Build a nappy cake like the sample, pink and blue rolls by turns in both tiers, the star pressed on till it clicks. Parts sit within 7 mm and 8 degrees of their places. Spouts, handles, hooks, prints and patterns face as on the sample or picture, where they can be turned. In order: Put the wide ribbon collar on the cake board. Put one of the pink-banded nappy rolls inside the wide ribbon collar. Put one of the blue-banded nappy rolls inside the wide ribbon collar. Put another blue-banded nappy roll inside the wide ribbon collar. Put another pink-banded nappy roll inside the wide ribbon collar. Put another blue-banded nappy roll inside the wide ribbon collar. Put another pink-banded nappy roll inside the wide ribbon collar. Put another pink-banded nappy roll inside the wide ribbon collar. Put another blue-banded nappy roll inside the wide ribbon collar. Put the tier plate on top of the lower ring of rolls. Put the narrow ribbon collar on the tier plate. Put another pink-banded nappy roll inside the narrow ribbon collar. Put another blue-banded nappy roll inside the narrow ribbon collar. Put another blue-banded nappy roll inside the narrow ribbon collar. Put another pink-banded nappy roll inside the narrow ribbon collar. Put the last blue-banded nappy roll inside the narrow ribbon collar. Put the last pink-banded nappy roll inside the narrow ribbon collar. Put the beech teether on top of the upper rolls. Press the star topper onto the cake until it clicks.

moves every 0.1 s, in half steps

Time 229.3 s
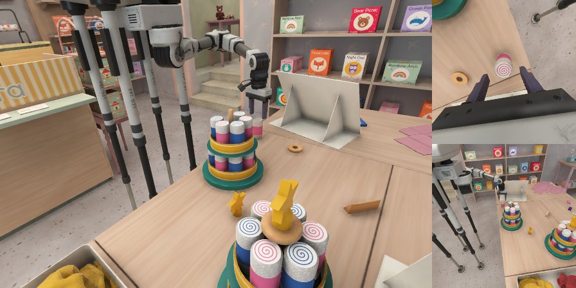C529 R540601491500600500440500580066e504525571

R500516500
R500534497
R500542497
R500540500
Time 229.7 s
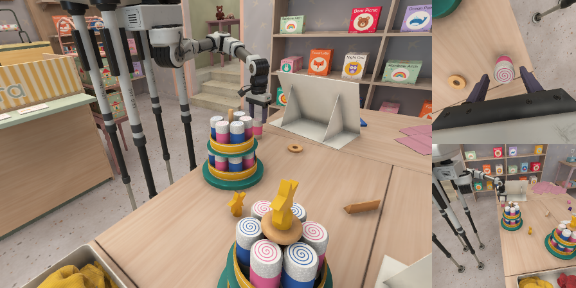C529 R540608490499600500440500580066e505528570

R499532501
R500522500500500500465
R500512500
R501506501
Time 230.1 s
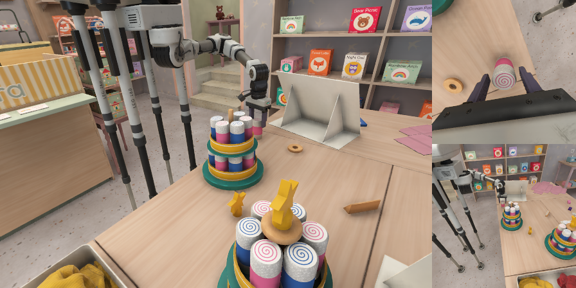C529 R540612490499600500440500580056e505530570

hold
R500500500
hold
hold
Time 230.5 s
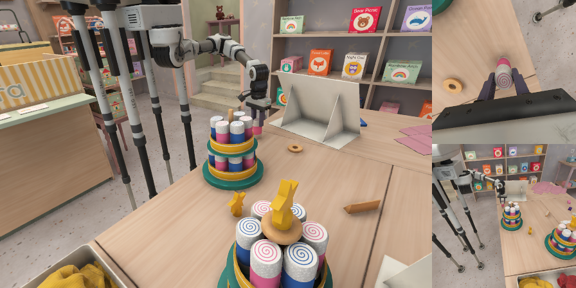C529 R540612490499600500440499580034e505531570

hold
hold
R499482499
R494462494500500500496
R483442480500502500500
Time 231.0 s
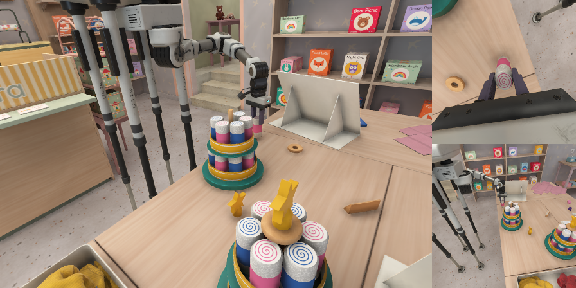C529 R540610490500600500440500580034e505528570

R472428466500504500500
R462420456499506501500
R458416452499508501500e518464479
R458416449500510500500e524464473
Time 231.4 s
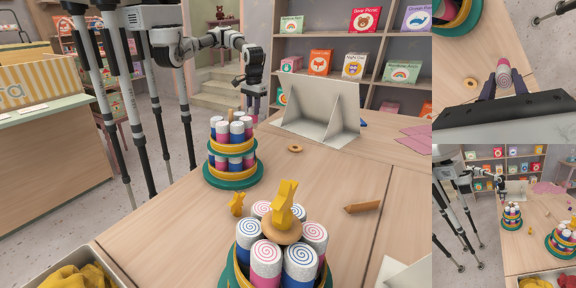C529 R533592482499600500443500582033e508520567

R458416449500510500500
R456416448500510500500
R456416448500510500500
R458416446501510501500
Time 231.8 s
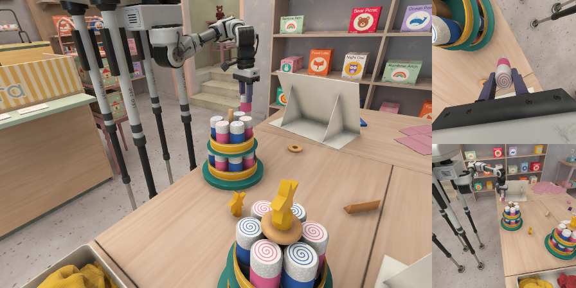C529 R524574471500600500449500586033e513511560

R456418445500510503500
R456422439499510501500
R456428436499510501500
R454440428500510500500
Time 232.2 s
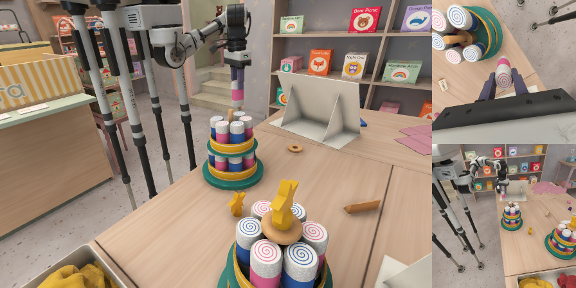C529 R515558458500600500456500590033e520501548

R454458422500510500500e546478410
R455482421500508500500e551502404
R462502428499508501500e543510412
R472514446
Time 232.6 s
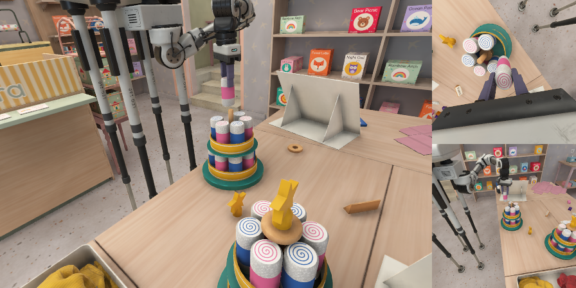C529 R506553442500600501461499592033e529499529

R482516467
R492510486500502500500
hold
R500500500500500500500
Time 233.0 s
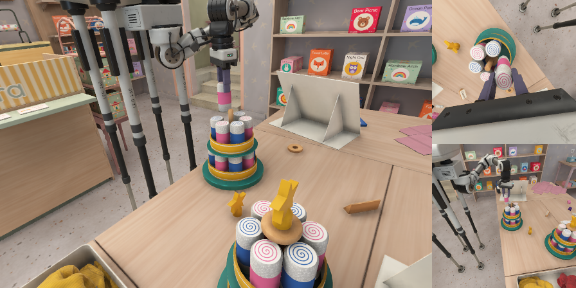C529 R504555438499600501463499593033e531499523

R500500500
R500504500
R500518500
R500536500
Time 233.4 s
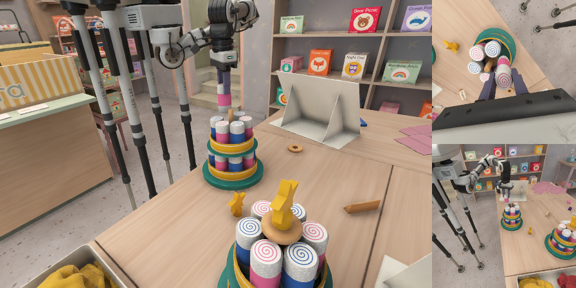C529 R504556438499600501463499593033e531499523

R500556500
R500570500
R500574500
R500570500
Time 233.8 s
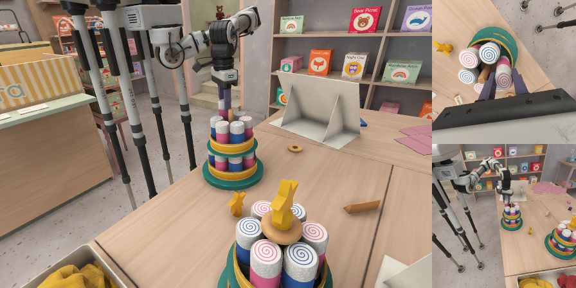C529 R503572438499600501463499593033e533505522

R500560500
R500548500
R500534500
R500522500500500500516
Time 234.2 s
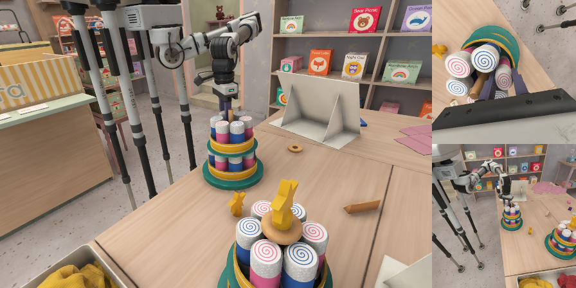C529 R503581438499600501463499593033e535509521

R500512500
hold
hold
hold
hold
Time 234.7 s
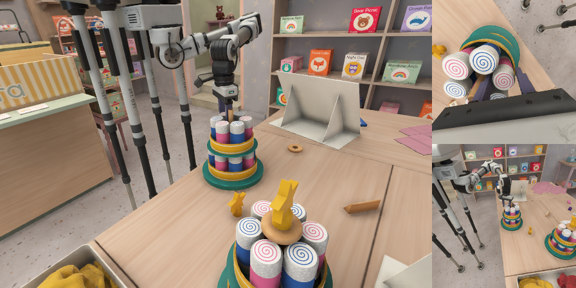C529 R503582438499600501463499593049e535510521

R500476500
R501456501
R510450507
R523458514
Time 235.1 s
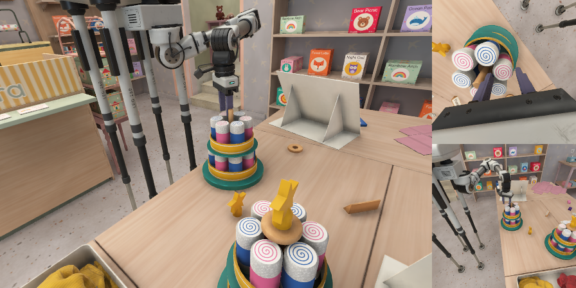C529 R505574439499600501463499593049e534507523

R549468530
R575476544
R592486553
R600500553500500500535
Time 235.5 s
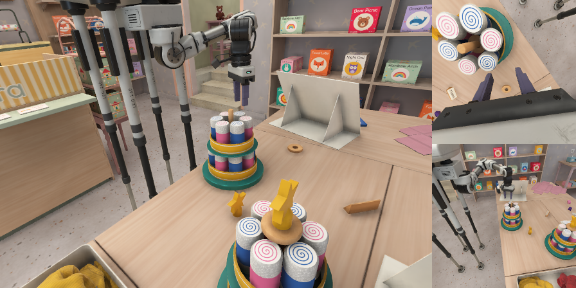C529 R518570447499600500463499593049e529508536

R600522547
R596542537
R590562526
R585576517
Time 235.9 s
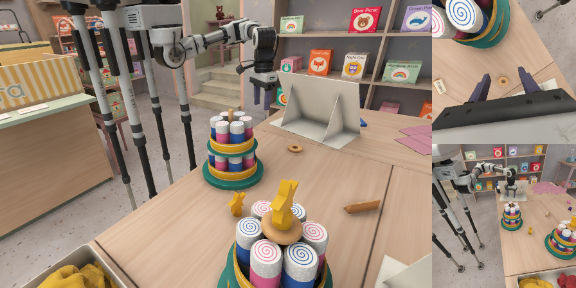C529 R538577455499600500463499593060e527515544

R579584512
R575586510
R574588506499500499500
R574588506
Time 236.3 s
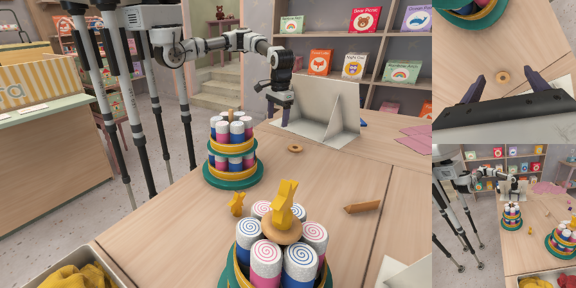C529 R556598458498600500463500593084e529524542

R574588506
R572588504
R568582503
R559572503
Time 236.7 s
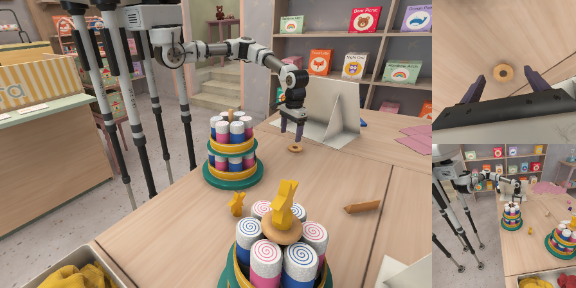C529 R571615459499600500463499593084e531534538

R544554502
R527538501
R513518499
R504508499
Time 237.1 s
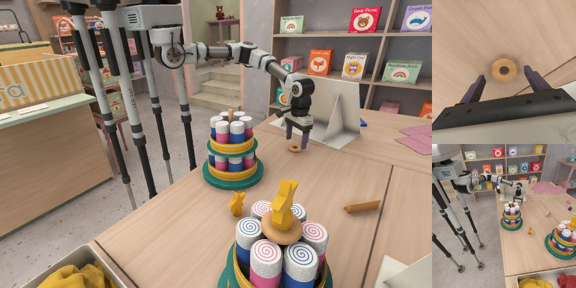C529 R576622460499600500463500593084e532539534

hold
hold
R500514500
R500528500
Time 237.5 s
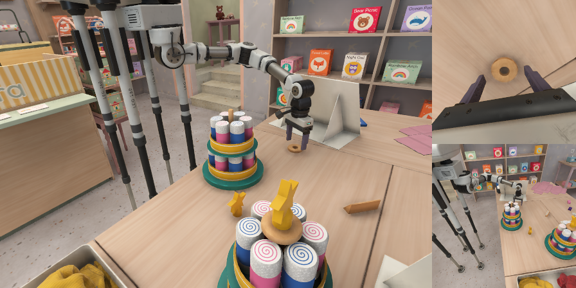C529 R576624460499600500463500593084e533539534

R500532500
R500524500501500499471
R497514500
R499506499
